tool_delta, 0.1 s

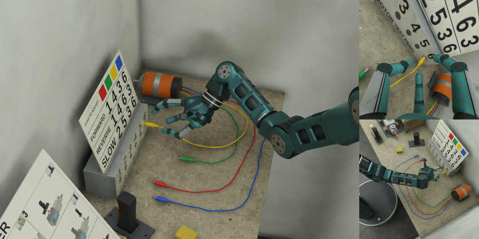R -26 1160 1216, -78 60 21, -5 -39 92, 45, tips 0 -24 152, 39 22 156, -20 12 152. Camera 2063, 1 69 73, 100 -1 0

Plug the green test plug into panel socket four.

R481469464497502500487t500500500i483490496m500500500
